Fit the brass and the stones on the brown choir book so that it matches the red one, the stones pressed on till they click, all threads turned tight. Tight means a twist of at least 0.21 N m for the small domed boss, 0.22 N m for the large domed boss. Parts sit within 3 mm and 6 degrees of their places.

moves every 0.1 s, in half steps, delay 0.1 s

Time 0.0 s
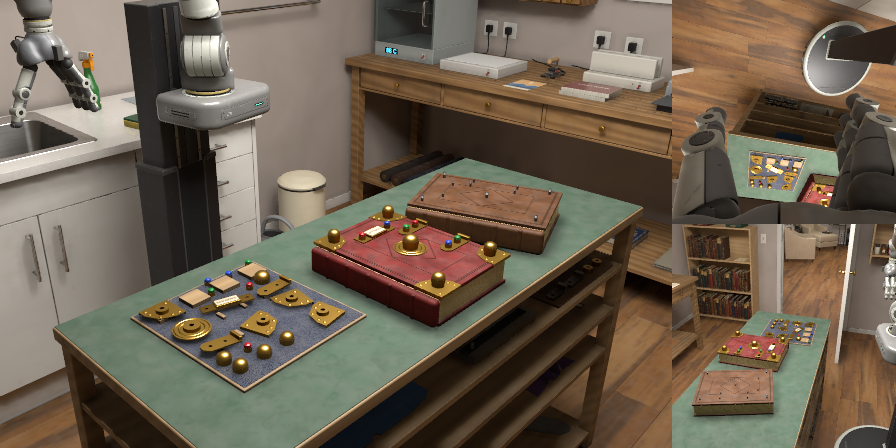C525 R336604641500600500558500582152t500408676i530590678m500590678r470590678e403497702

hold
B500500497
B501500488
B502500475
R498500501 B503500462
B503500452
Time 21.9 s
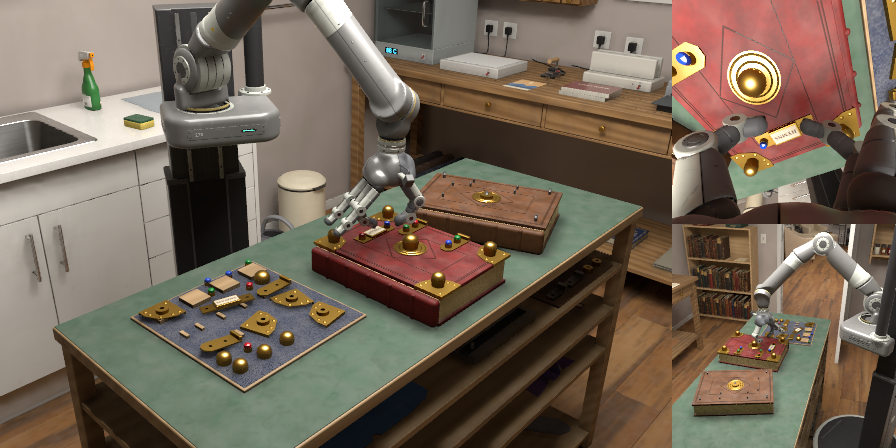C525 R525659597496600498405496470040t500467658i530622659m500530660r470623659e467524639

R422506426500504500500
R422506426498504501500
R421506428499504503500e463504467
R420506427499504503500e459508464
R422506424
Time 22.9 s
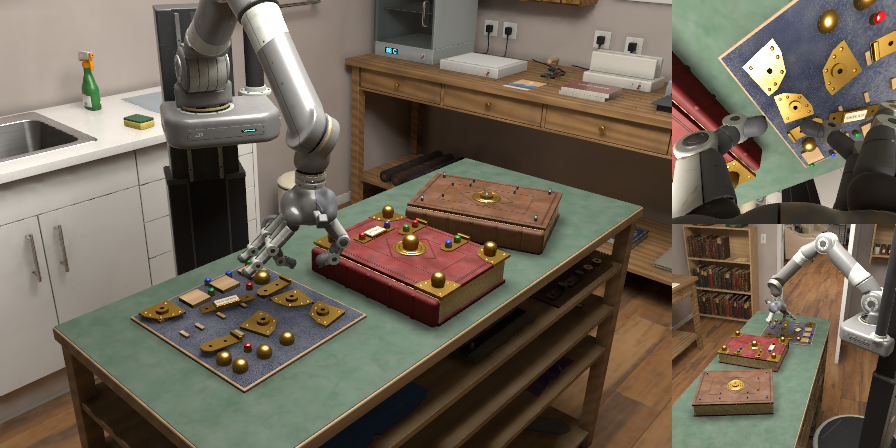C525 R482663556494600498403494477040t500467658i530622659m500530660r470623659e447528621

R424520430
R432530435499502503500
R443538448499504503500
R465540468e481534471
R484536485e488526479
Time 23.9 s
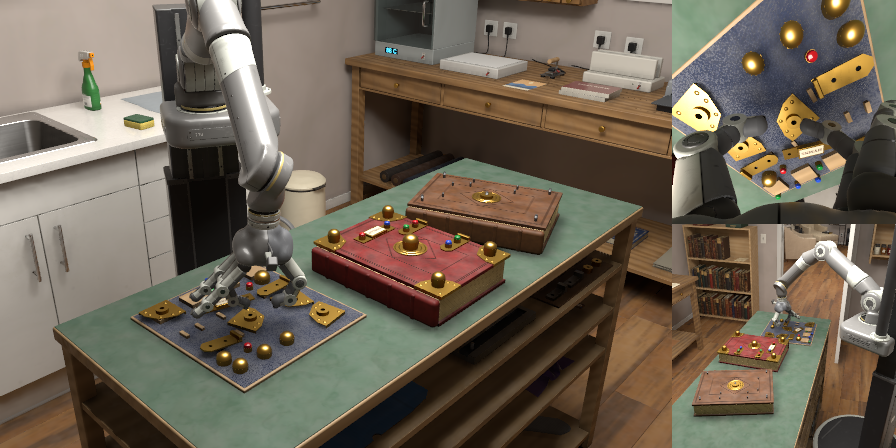C525 R462674538493600498402492480040t500467658i530622659m500530660r470623659e438541608

R474494516499498498500t500503499m500496499r500501499
R468496518t500503500m500497500r500502498
R474504516t500503499i500502498m500495498r500501499
R486504507502500499500t500507498i500499501m500490496r500498501
Rt500500499i500503497m500498500r500503497
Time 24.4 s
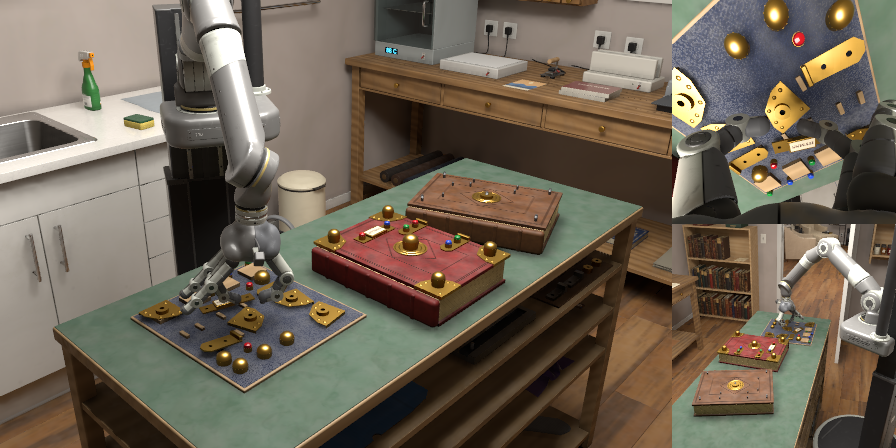C525 R456674542494600498402493479030t500471657i530621661m500525659r470621660e435537610

Rt500504499i500501499m500494499r500501499
Rt500498502i500505496m500505503r500505496
R500504500t500499501r500505496
R498516501t500498501
R498530501r500504497
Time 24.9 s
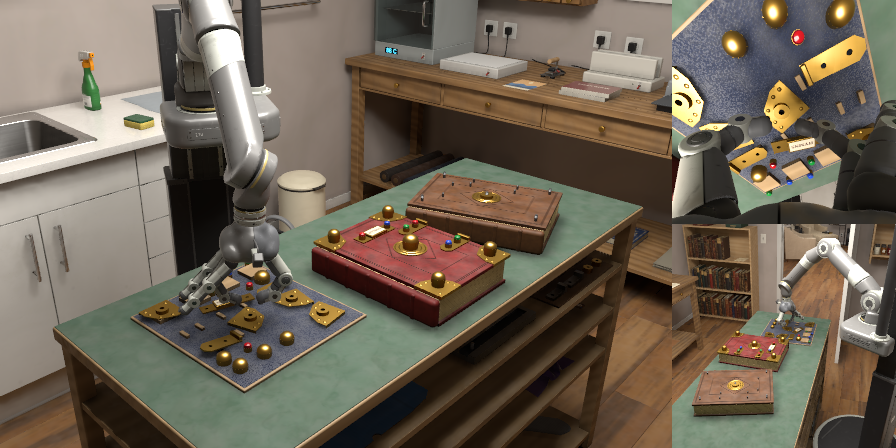C525 R456675542494600498402494479028t500473658i530624658m500524660r470622659e434537609

R500532500
R500526500m500501500
R500516500
R500510500
hold
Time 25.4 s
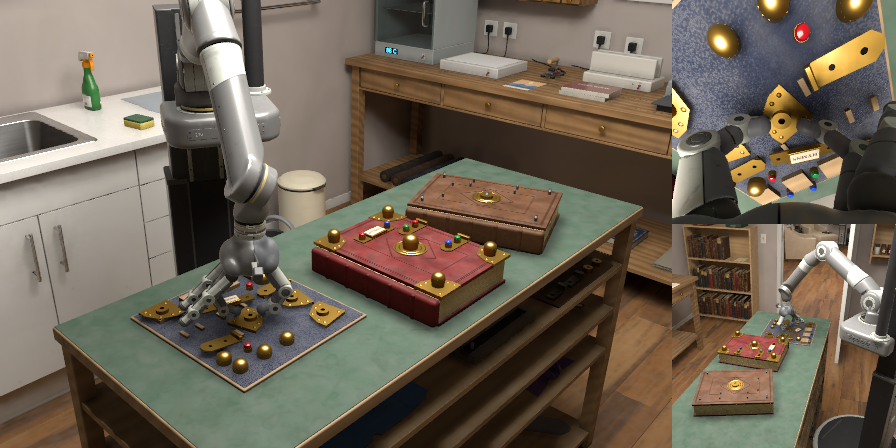C525 R456681542494600498402493479031t500472658i530625657m500526660r470624658e435541607

hold
hold
Rt500506500m500495500
R500500500501498502500
Rm500495500
R500500500500500500500t500498500m500495500
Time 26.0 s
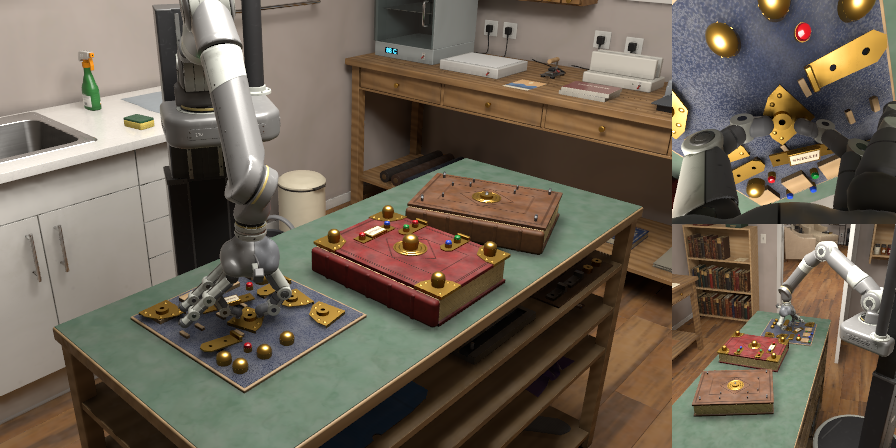C525 R456682542493600499403493478023t500476658i530625657m500522660r470624658e435542607

R500500500m500495500
Rm500495500
Rm500495500
Rt500503499i500499501m500497498r500500499
Rt500504498i500496504m500497497r500498502
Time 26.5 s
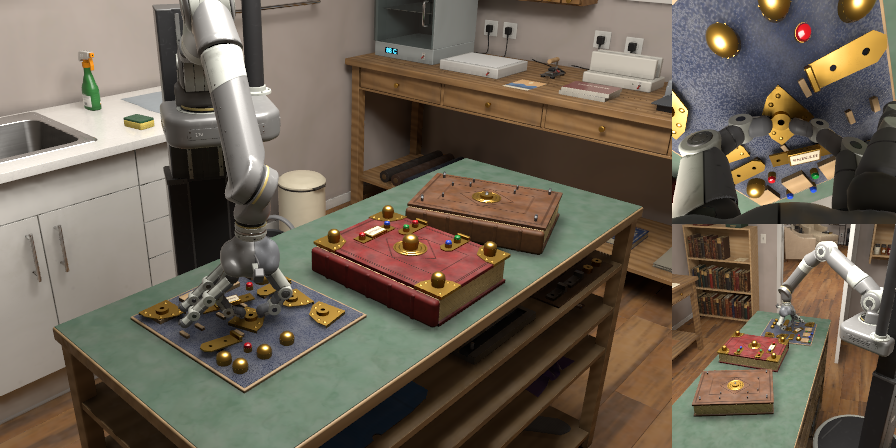C525 R456682542493600498403493478019t500473658i530625657m500516660r470624658e435542607

Rt500506498i500495504m500496497r500498502
R500494500m500495498r500499501
R500484500t500505499i500497502m500493498r500498501
R501470502t500505498i500501500m500492496r500497502
R504456505t500506498i500502498m500490495r500497502
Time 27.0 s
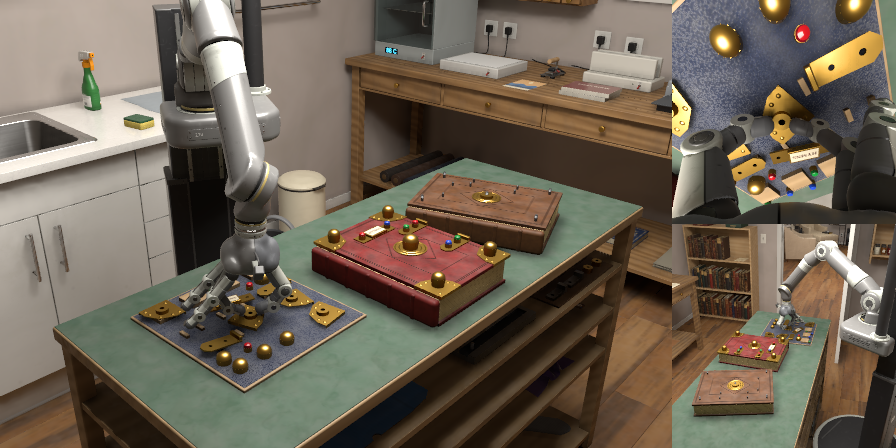C525 R456680542493600498403493478018t500476658i530614666m500517661r470619662e435541607

R514442514t500507497i500502499r500493505
R526436531i500497502m500489494r500492506
R539440550t500508497i500494504m500488494r500492505
R553452564i500494504m500487493r500494504
R562464573502500499500t500509496i500494504m500486493r500495503e517458543
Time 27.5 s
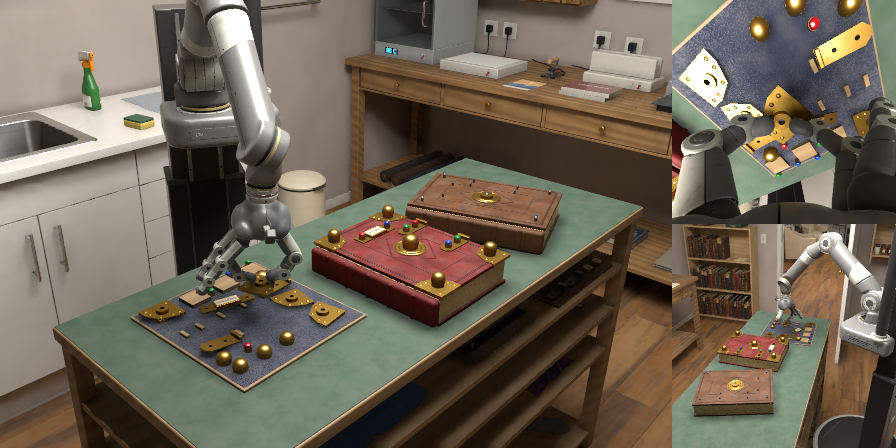C525 R463664550493600498403493478017t500476658i530612667m500517661r470609669e437529616

R566476578501500497500i500494504m500486492r500495503
R565484581
R568486582t500510495i500495503m500484491r500496502
R570488581502498499500r500496502
R567490580t500511494i500496502m500483490r500496502
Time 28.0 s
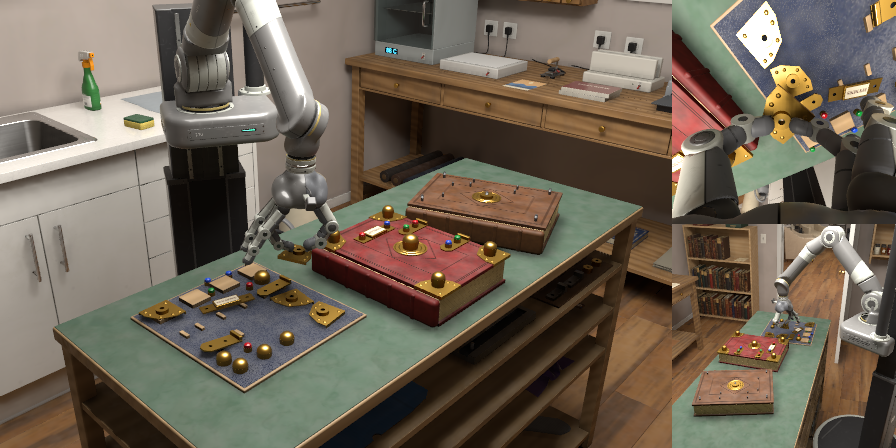C525 R481659572495600498403494478017t500476659i530605672m500517661r470603672e444519628

R567488580t500512494i500496502m500482490r500496502
R567488580501500497500i500496502m500482489r500496502
R568488582i500495502m500481489r500496502e520488533
R568490582
R566488578t500512493i500495502r500497501
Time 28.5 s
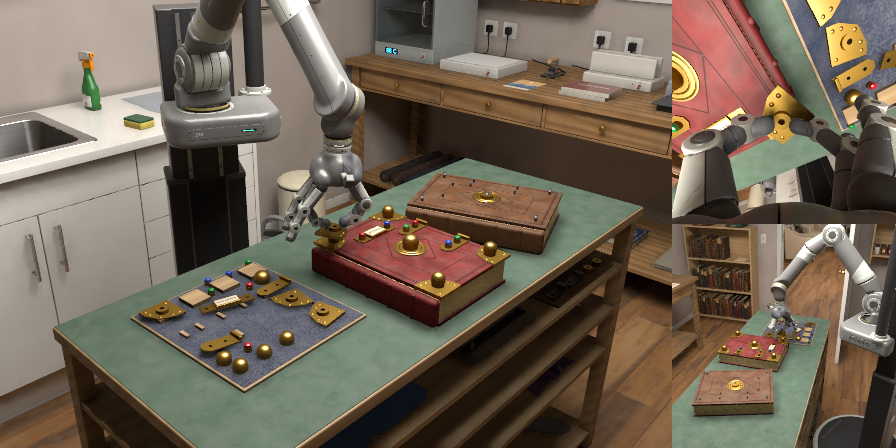C525 R500656594496600498403496478017t500476659i530598675m500516661r470597675e452515638

R567488580501498497500
R568490582
R567488580
R567488580501500497500
R567488580
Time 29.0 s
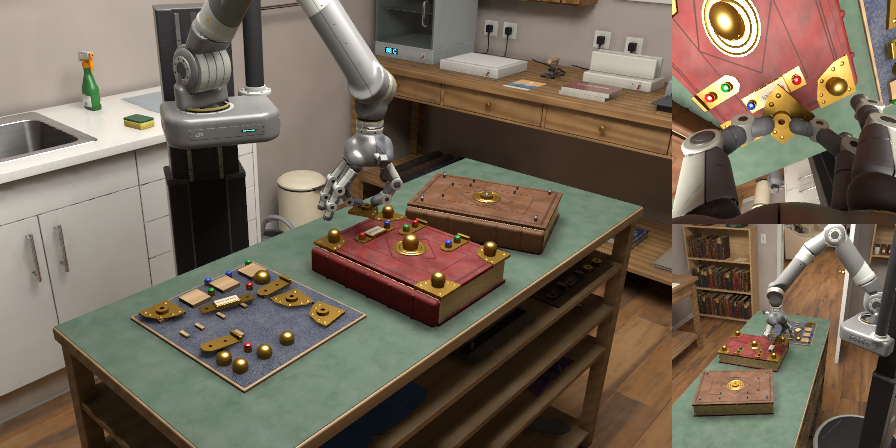C525 R519653616497600499403497477017t500476659i530595676m500516661r470595676e460513649

R567488580
R568490582501498497500e528506526
R570490581e528508524
R567490580e531510527
R567496580
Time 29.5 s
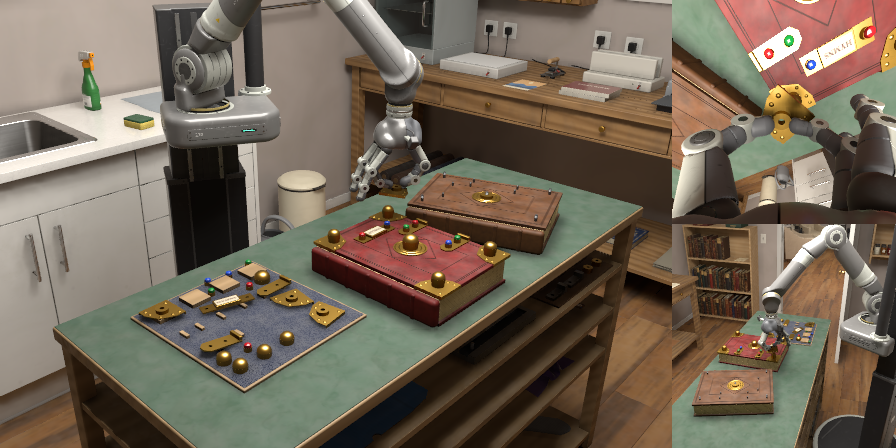C525 R538650639499600499403498476017t500476659i530595676m500516661r470595676e468514657

R568504582501500497500
R561518574
R549536561
R534544541501498497500
R518542521
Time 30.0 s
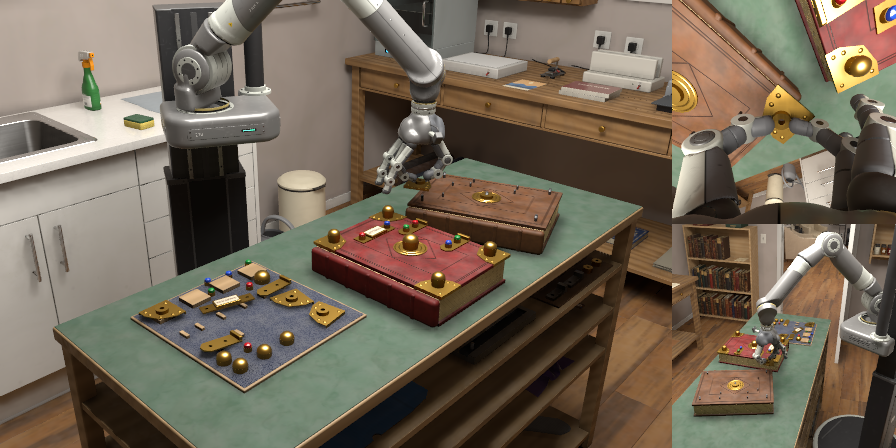C525 R554656658499600500403499476017t500476659i530595676m500516661r470595676e479520665

R506528506
R500512500
hold
hold
hold
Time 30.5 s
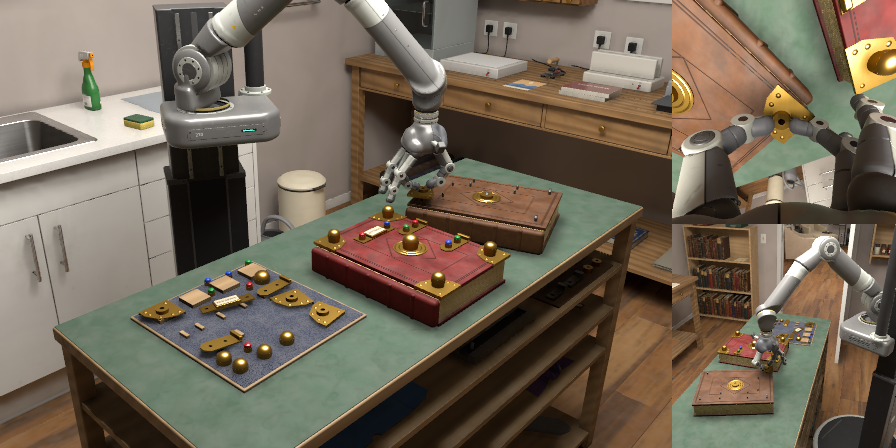C525 R556661660500600500403500476017t500476659i530595676m500516661r470595676e484524665

hold
Ri500507497r500506497
Ri500511495r500511495
Ri500511494r500511494
Ri500510494r500510494
Ri500510493r500510494
Ri500510493r500510493
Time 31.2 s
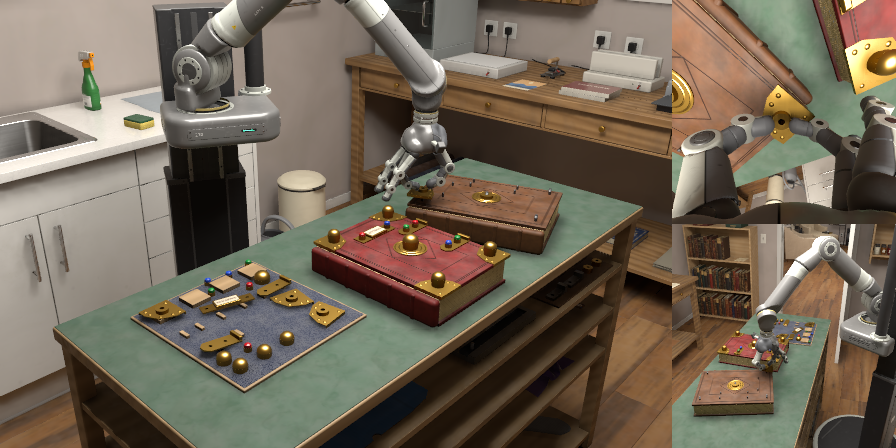C525 R556661660500600500403500476017t500476659i530607670m500516661r470606670e483524665

Ri500510493r500510493
Ri500509493r500509493
hold
hold
R498504501499506504500
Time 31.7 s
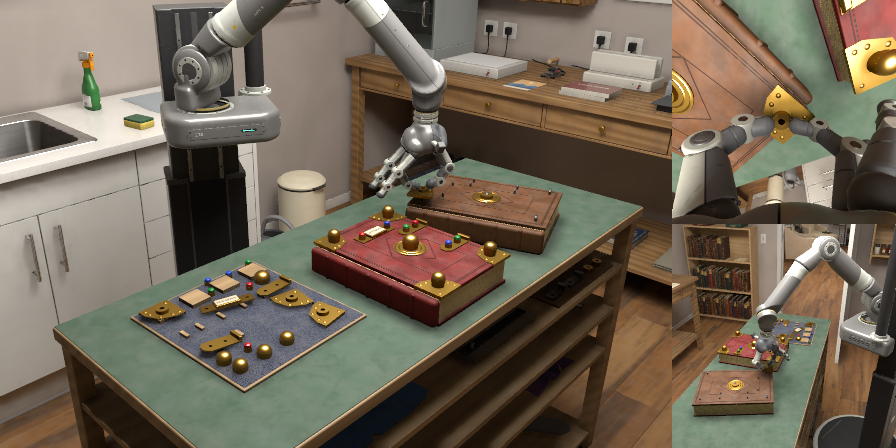C525 R556661660500600500403500476017t500476659i530621660m500516661r470621660e483524665

R499510503500508506500
R501512502501506504500
R500512500
R497514499
R498516501
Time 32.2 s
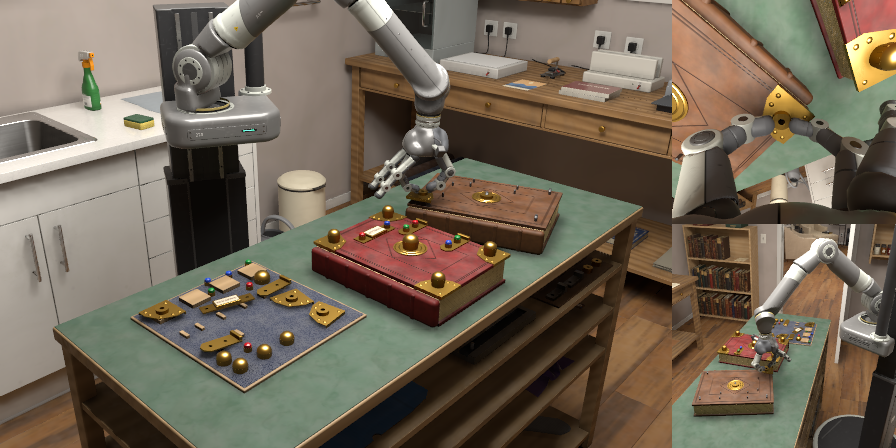C525 R556663660497600501402497480017t500476659i530622659m500516661r470622659e486526665

R500514500
R500512500
R499508498
hold
R500500500
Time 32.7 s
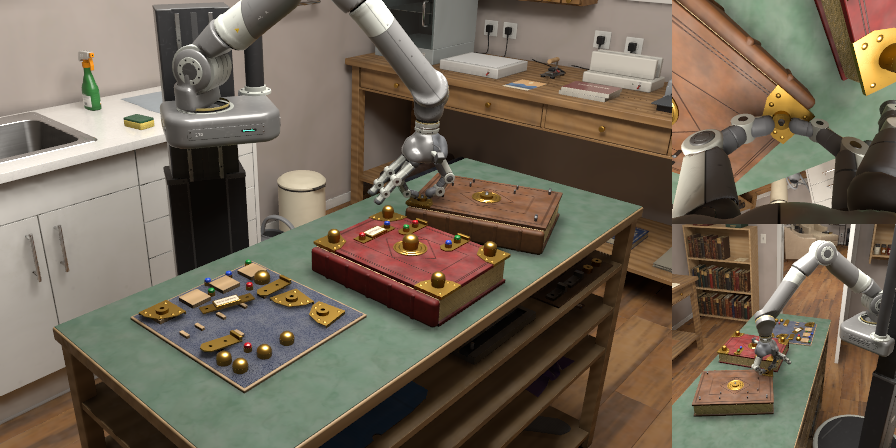C525 R555667660497600501402497480017t500476659i530622659m500516661r470622659e487528665

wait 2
Rt500506497i500502499m500490495r500502498
Rt500501500i500501500m500499500r500499500
Rt500498500i500499501m500501500r500499500
Rt500497500i500499500m500503500
R500502500t500495500m500505500r500501500
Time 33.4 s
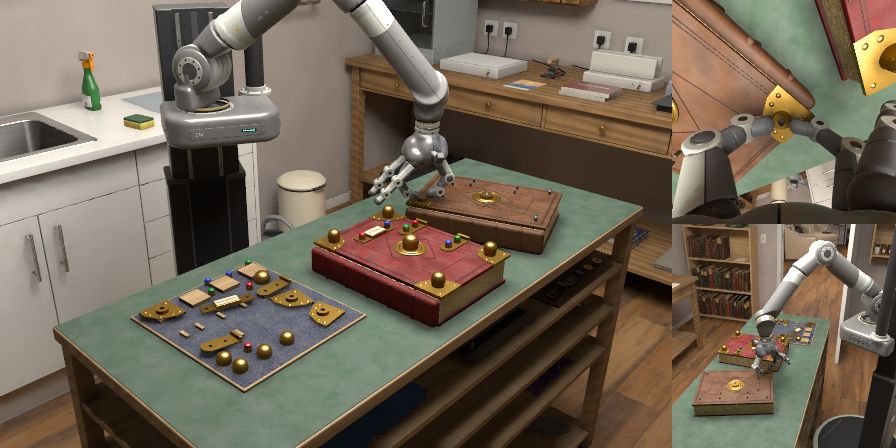C525 R556667660497600501402498480018t500475659i530622659m500517661r470621659e487528665

Rt500494500i500501499m500509500
Rt500497499i500502499r500502499
Rt500500499m500505499r500502499
Ri500501499
Rr500501499
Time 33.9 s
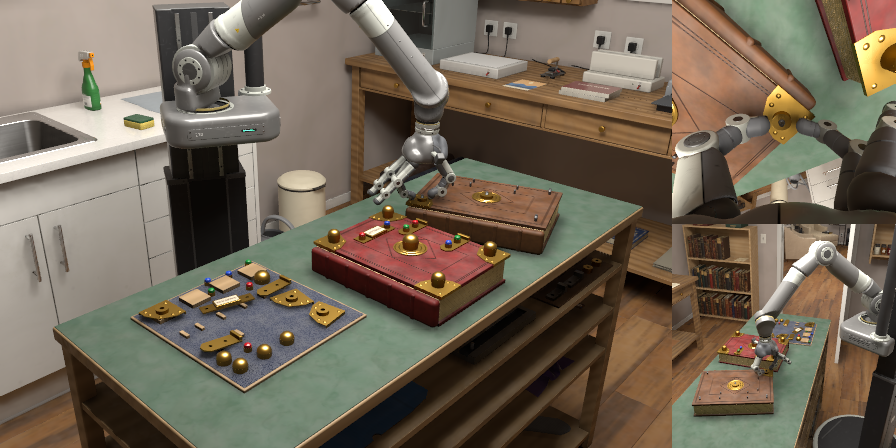C525 R556667660497600501402498480031t500471658i530625657m500526660r470624657e488529665

R497488499
R494468496500498500500i500504497
R479456484500494500500e467470486
R453458464500488500500i500503497
R432472446500482500500
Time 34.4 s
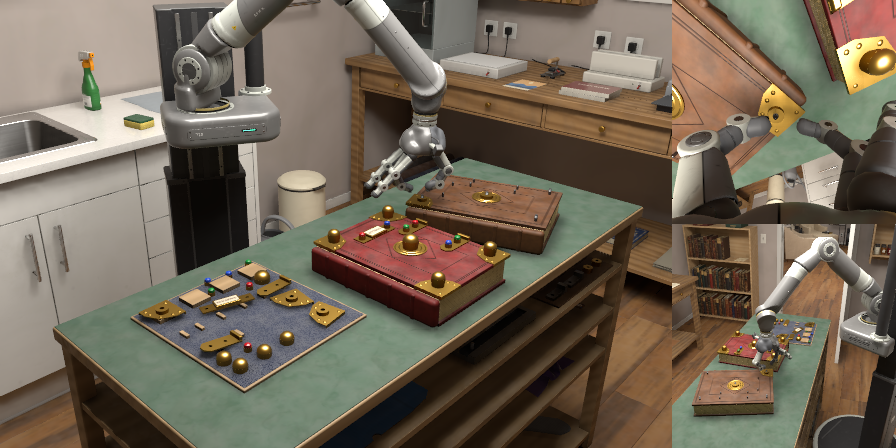C525 R552661657498600500403498477031t500471658i530625657m500526660r470624657e484525664

R423486439500480500500
R419496435500480500500
R419502434500478500500
R417504434501478502500
R417506434501480502500
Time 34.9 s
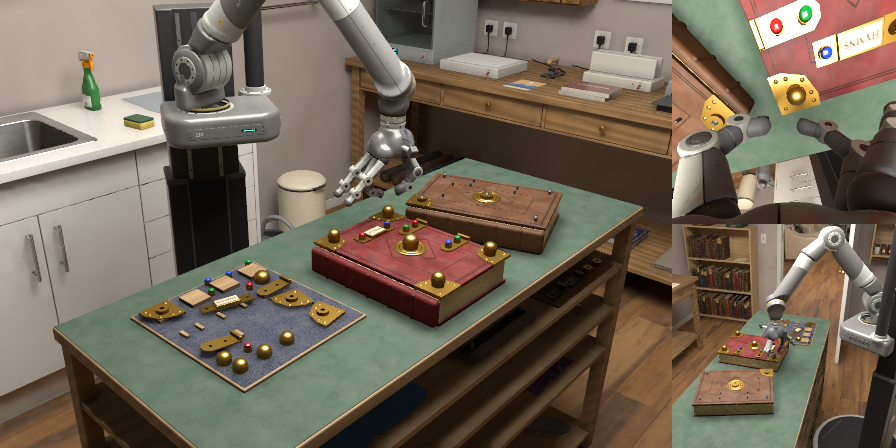C525 R531658640498600500409498458031t500472658i530625657m500526660r470625657e470516656

R418506436500480500500
R418506436500478500500e451488464
R418504436500478500500e451490464
R419506434500480500500e452492468
R418506436500480500500e452496468
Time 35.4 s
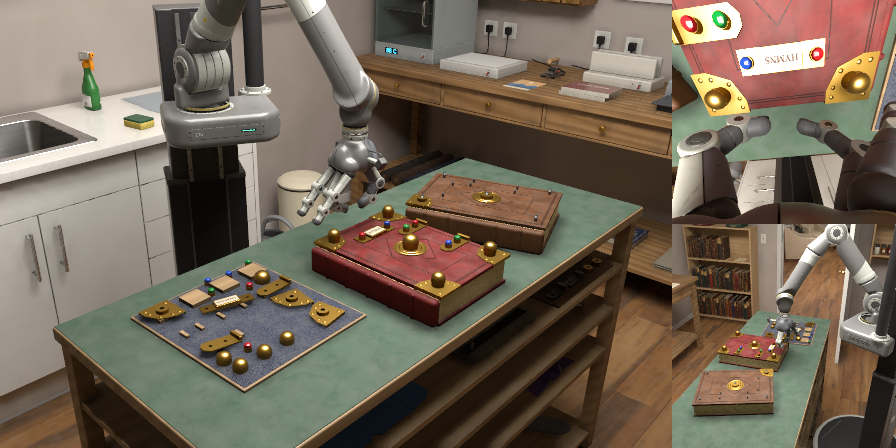C525 R508660622499600500420499440031t500472658i530625657m500526660r470625657e456512647

R418506436498478501500e451496471
R417506434498480501500
R419506434500480500500
R419504434501478502500
R419504435500478500500
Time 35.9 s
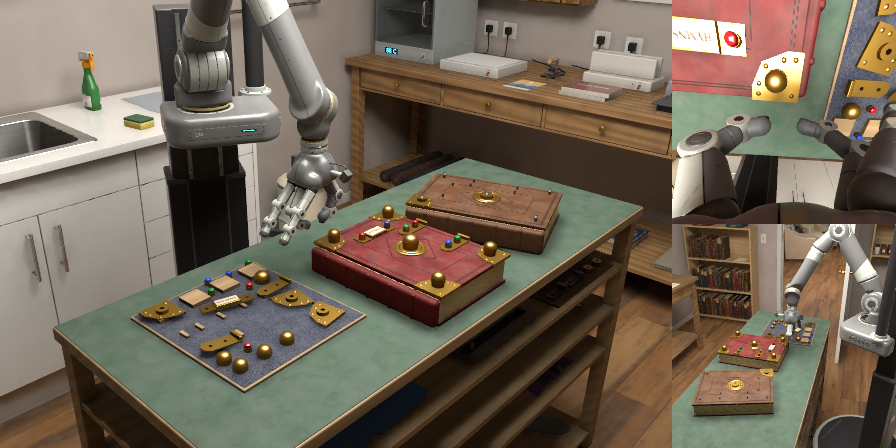C525 R485662604499600499434499425031t500472658i530625657m500526660r470625657e442511639

R418506436500480500500
R417506434500480500500
R419506434498480501500
R418506436498480501500e443514472
R418504436500478500500
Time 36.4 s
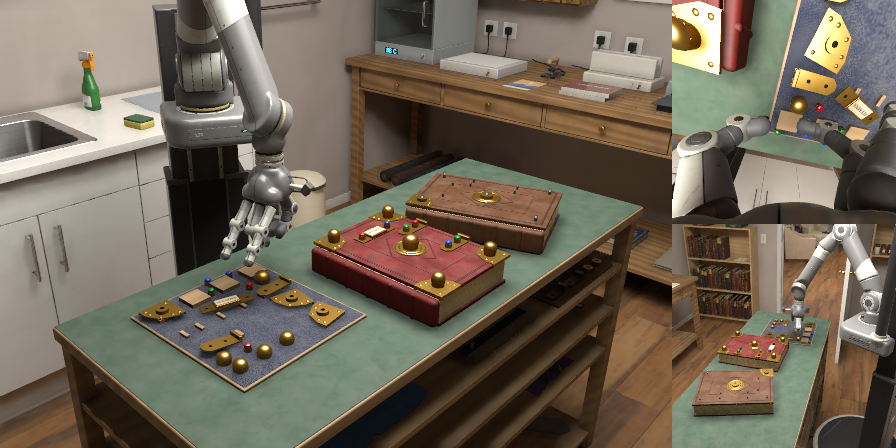C525 R463663586500600499451499413031t500472658i530625657m500526660r470625657e428513631

R417506434500478500500
R419506434500478500500
R419506435500480500500
R419506435500480500500
R418506436500480500500
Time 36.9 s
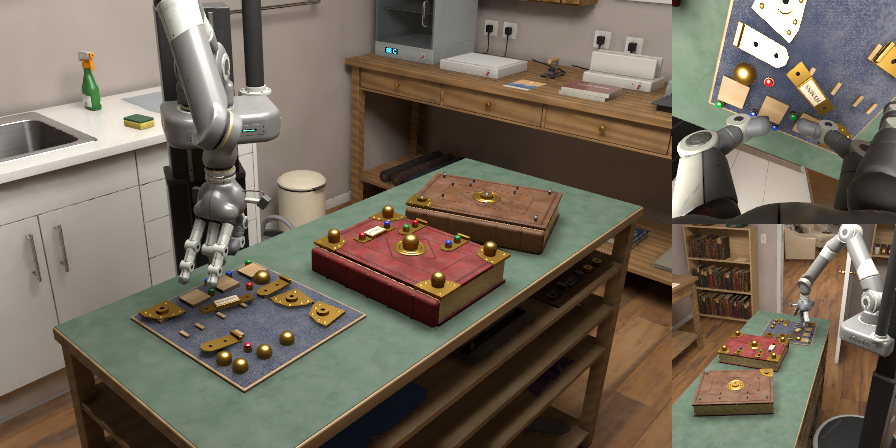C525 R440665569500600500470500405031t500472658i530625657m500526660r470625657e411518623

R418508436498478501500
R419510435498478501500e443534478
R425514438500480500500
R429520445500482500500
R447526458498486501500
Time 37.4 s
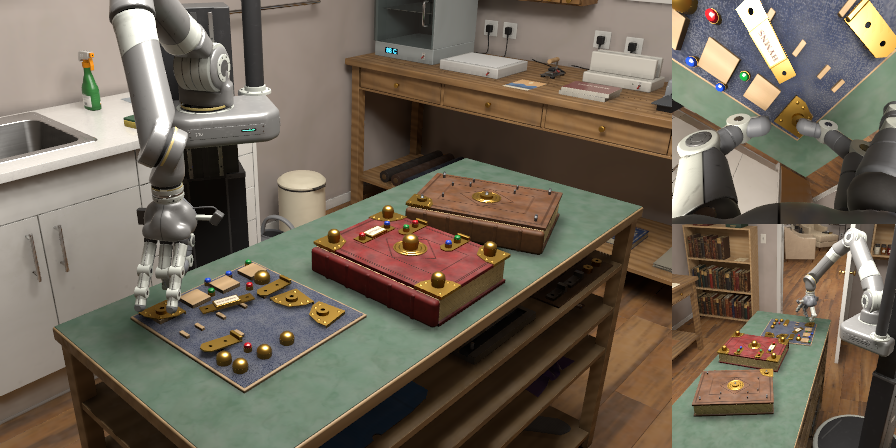C525 R418668551501600500489500401031t500472658i530625657m500526660r470625657e396527617

R467528474498492501500
R485522488
R496510495
R500502500
hold
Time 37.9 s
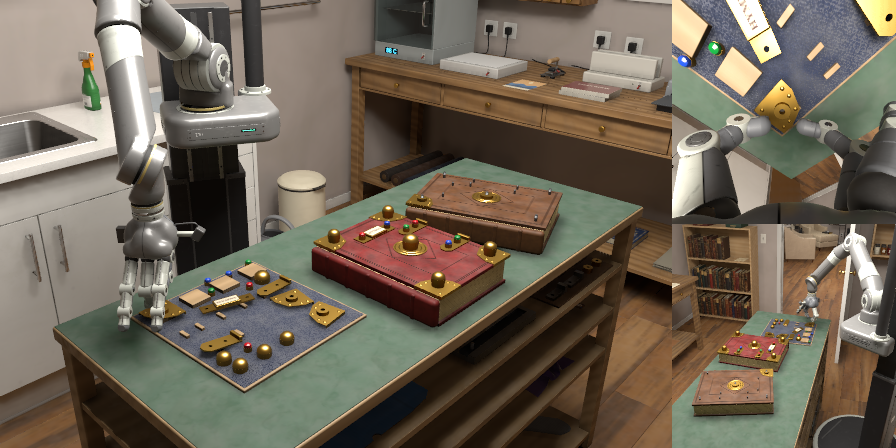C525 R411673546501600500495500400031t500472658i530625657m500526660r470625657e391534613

hold
R500514500500498500500
R502526499
R502530499
R500526500
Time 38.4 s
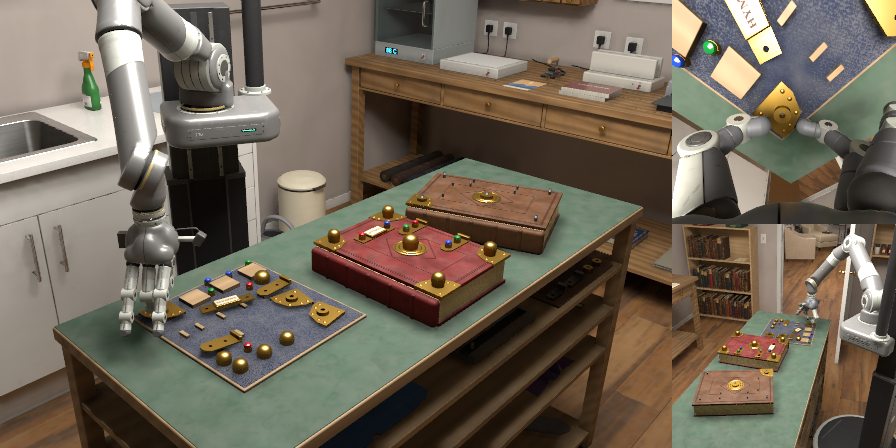C525 R412677546501600500496500400031t500472658i530625657m500526660r470625657e391536612

R500518500
R500510500
hold
R500502500501500502500
hold
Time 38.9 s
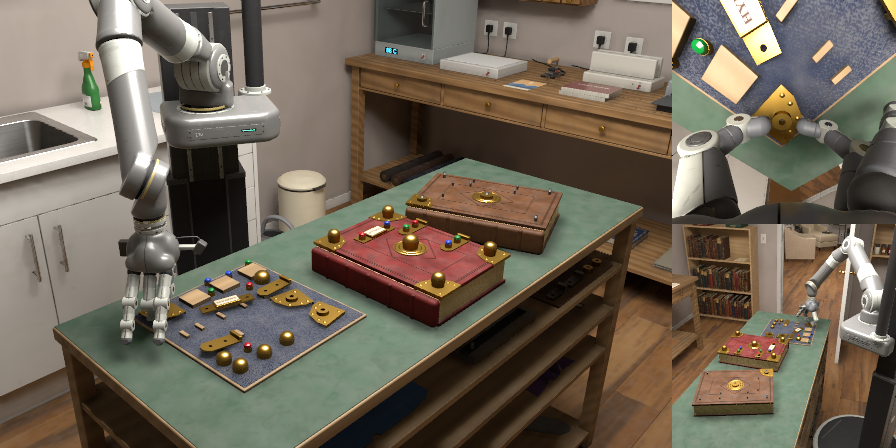C525 R411681546501600500496500400031t500472658i530625657m500526660r470625657e392538610

hold
Rt500504500m500496500
Rt500505500m500495500
Rm500495500
Rt500504500m500495500
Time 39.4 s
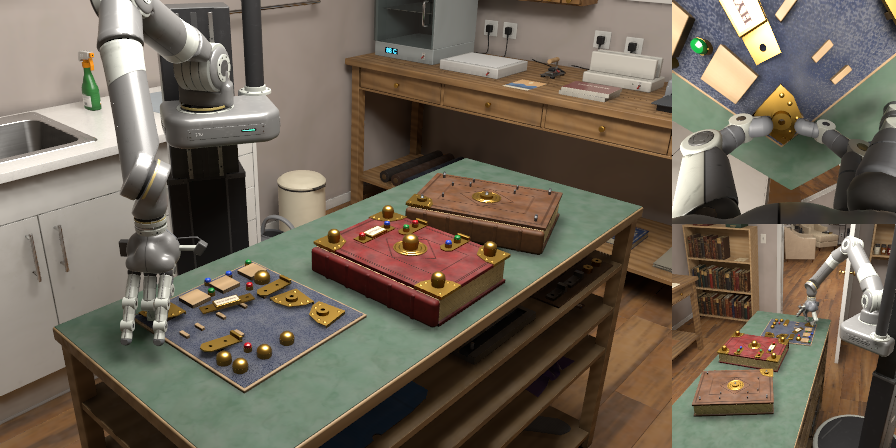C525 R412681546500600500496500400024t500475658i530625657m500523660r470625657e392538610

Rt500498500m500495500
Rm500495500
Rm500495500
Rt500501499i500499501m500499499
Rt500504499i500496504m500497498r500496503
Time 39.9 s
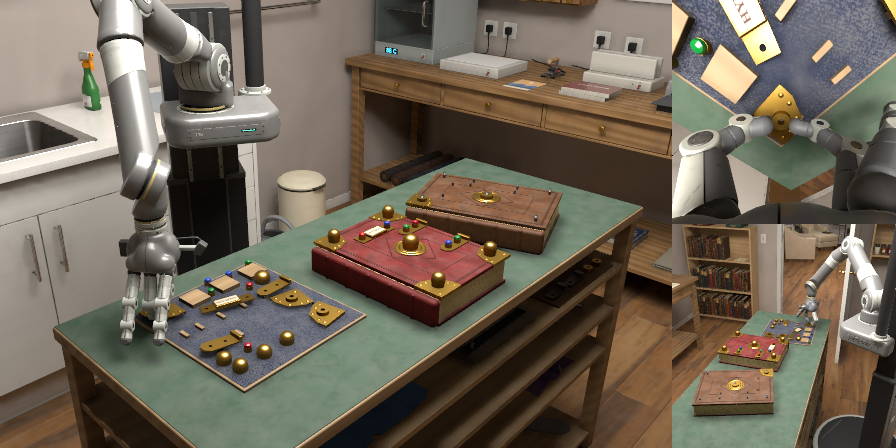C525 R412681546500600500496500400019t500474658i530625657m500516660r470625657e392538610

Rt500506499i500494505m500496498r500494505
R501498502i500494505m500495498r500494505
R501490502t500505498m500494497r500495504
R502478499t500506497i500494504m500492496r500494505
R505462502i500494505m500491496r500494505
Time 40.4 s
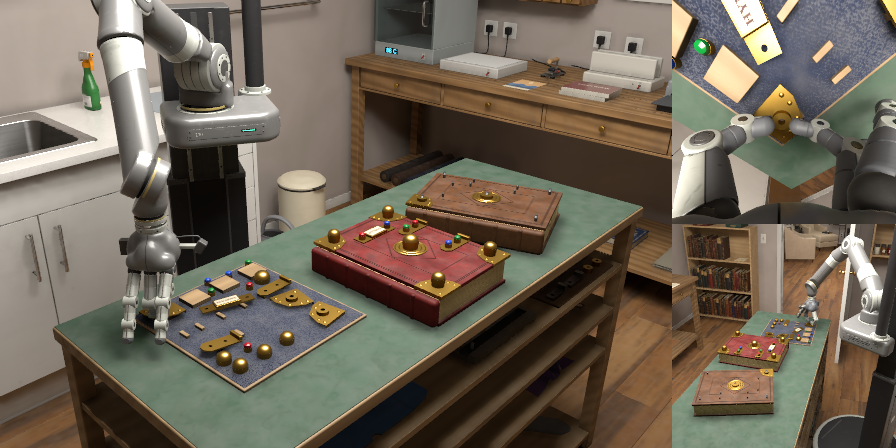C525 R412679546500600500496500400018t500476658i530618662m500517660r470617663e392538610

R510448511t500507497i500493505m500490495r500493505
R527444527500498500500i500494504m500489495
R545446541t500508496i500497502m500489494r500496502e513452536
R561456557500496500500i500496502m500488494r500496503
R570468566t500509495i500496502m500487493r500496503
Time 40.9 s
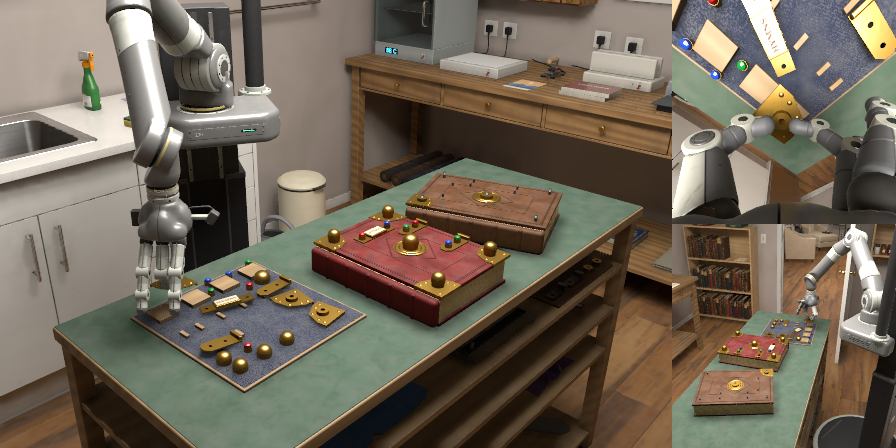C525 R419666553500600499497499400017t500476659i530610668m500517660r470609669e395527617

R574478571502496499500i500495503m500486493r500495503
R577486572502496499500t500510495i500495503r500497501
R577490572502496499500i500495503m500485492r500498501
R578492574502496499500t500511494i500496502m500484491r500496502
R578492574502496499500i500496502r500495503
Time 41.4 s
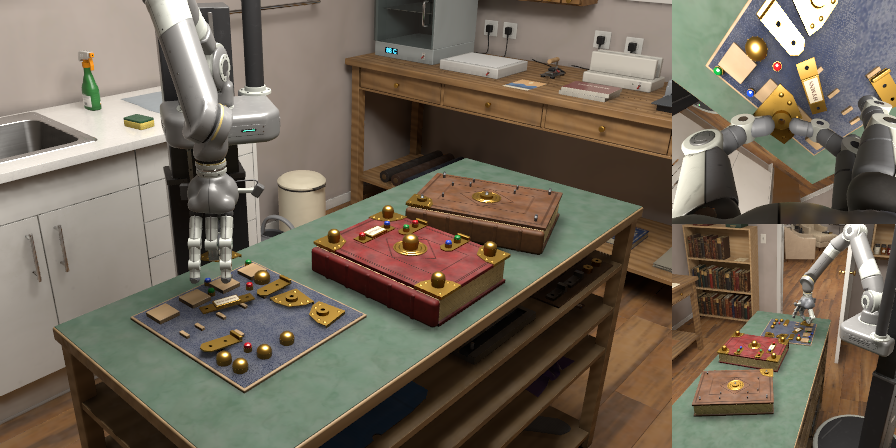C525 R440661572500600499501499400017t500476659i530603673m500517660r470604672e405516626

R578492574500496500500
R577490572500496500500t500512493i500496502m500482490r500495502e538482523
R575490573502496499500
R575492573502496499500i500496502r500496501
R577492572502496499500
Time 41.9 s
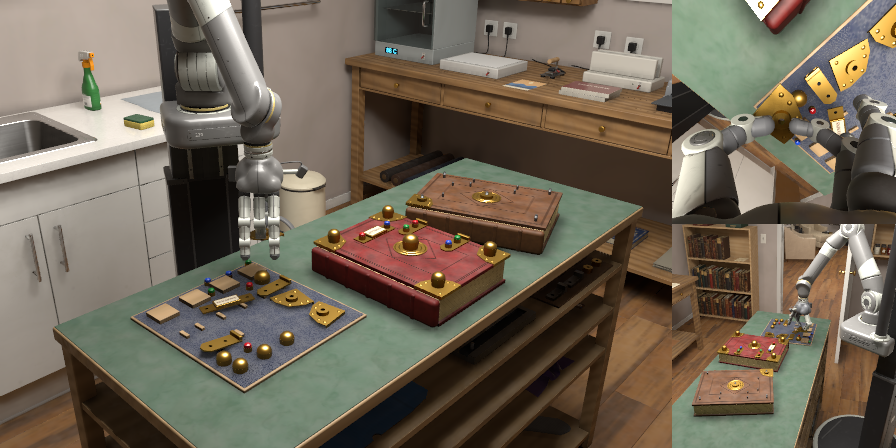C525 R461659593500600499504499400017t500476659i530598675m500517660r470597675e417510632

R580492573502496499500
R577492572
R575492573500496500500
R578492574
R578490574502496499500
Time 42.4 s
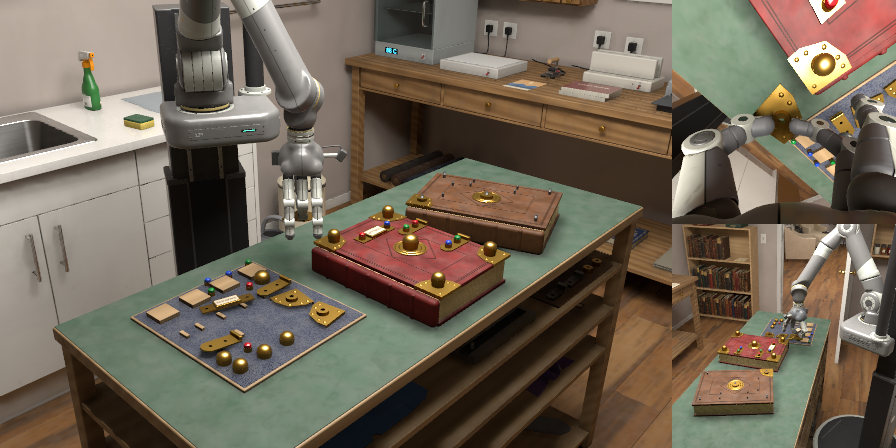C525 R483657613500600499508499400017t500476659i530596676m500517660r470595676e431507639

R577490572502496499500e537502514
R576492570501496497500e539504514
R577492572499494498500e543504514
R578492574e546506515
R578492574502496499500
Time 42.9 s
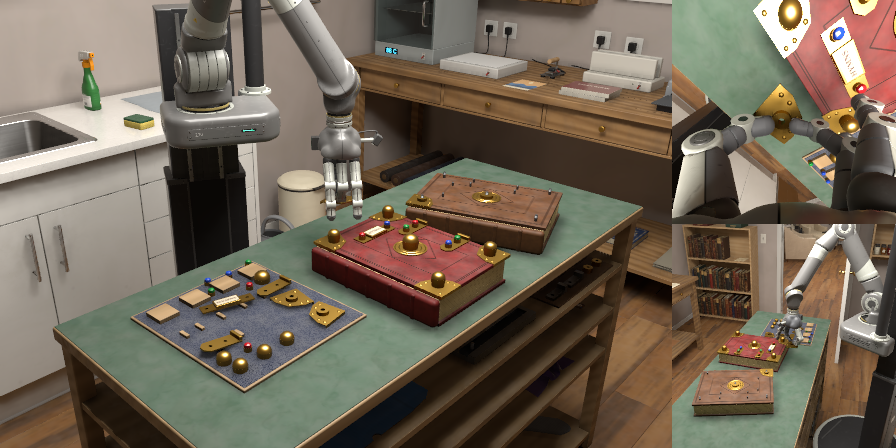C525 R504655633500600499512499401017t500476659i530596676m500517660r470595676e443508644

R575492573502496499500
R575490573502496499500
R577490572500496500500
R577492572499496498500
R577492572501496497500
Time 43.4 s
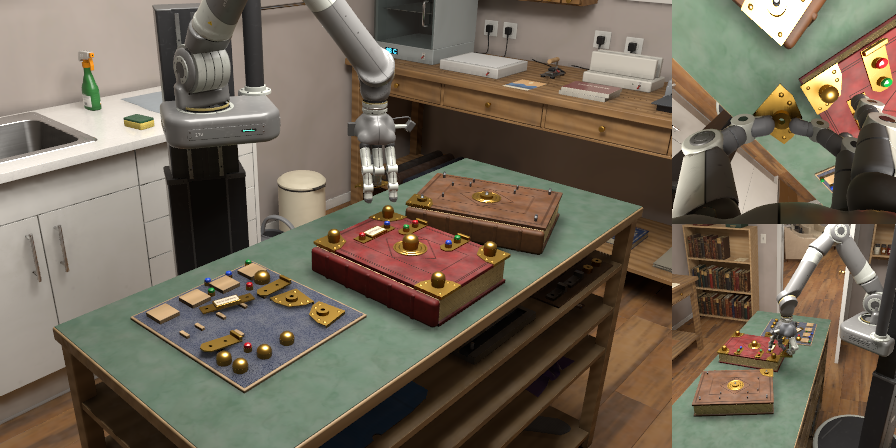C525 R526652653500600500515500401017t500476659i530596676m500517660r470595676e457511649

R575492573502496499500
R577490572500496500500e551526518
R578490574499496498500
R578492574499496498500
R575492573501496497500
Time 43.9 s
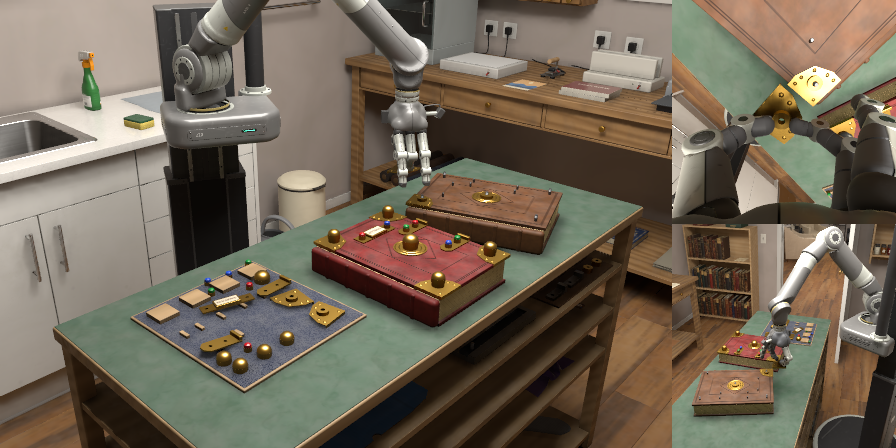C525 R547650673500600500519500402017t500476659i530596676m500517660r470595676e471517655

R575492573502496499500
R577494572500496500500
R577504572499496498500
R574514571499496498500e557554535
R562530561501496497500
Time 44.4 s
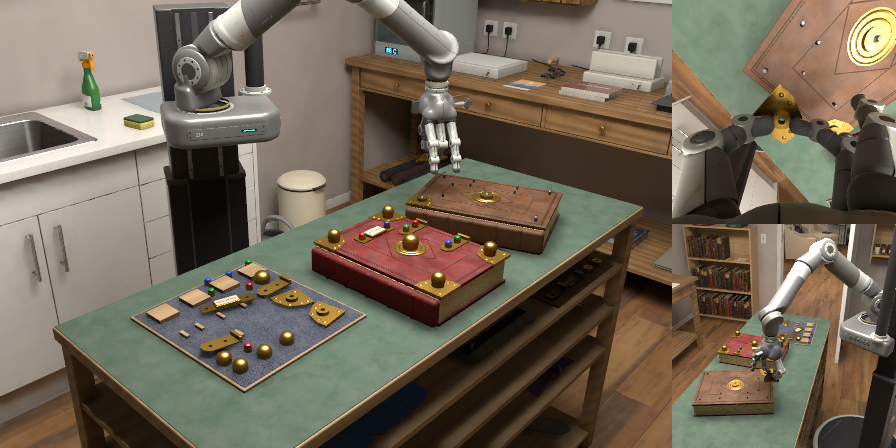C525 R568650693500600500522500403017t500476659i530596676m500517660r470595676e487528665

R549544546
R528544526
R512538510499498498500
R503520501
hold
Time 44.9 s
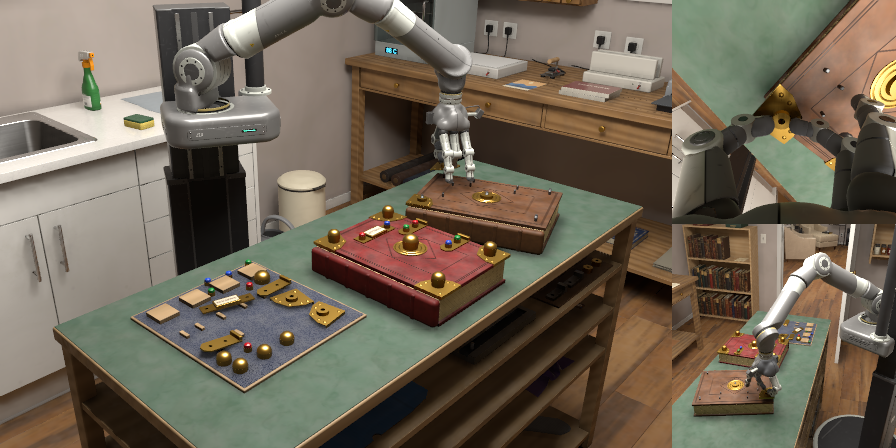C525 R578660702500600500524500403017t500476659i530596676m500517660r470595676e498541671

hold
hold
hold
Rt500513493i500511494r500510495
hold
Ri500510494r500510494
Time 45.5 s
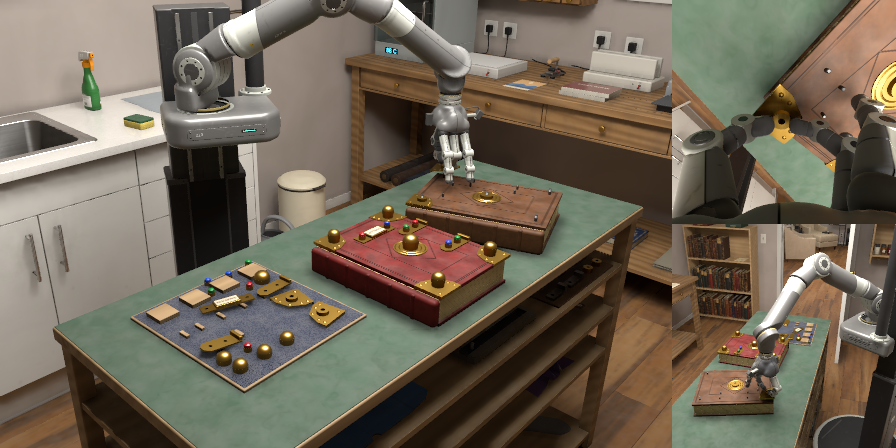C525 R578661702501600500525500403017t500476659i530598675m500517660r470597675e498541671

Ri500510494r500510494
Ri500510493r500510494
Ri500510493r500510493
Ri500510493r500509493
Ri500508494r500507495
